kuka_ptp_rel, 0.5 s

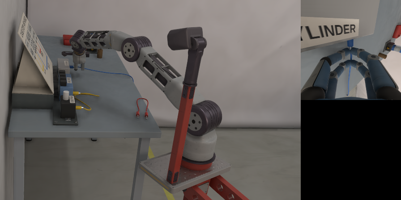R joints -11 59 45 -36 51 55, 1193 50 899, 53 -36 -77, 69 -33 64, 0, tips 18 -9 147, 18 5 146, -18 5 147, -18 -5 147. Torso joints 283. Base. Camera -600 1148 1596, 68 -63 -38, -63 -76 13

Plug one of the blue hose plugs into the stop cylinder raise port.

GRIP(0.3)
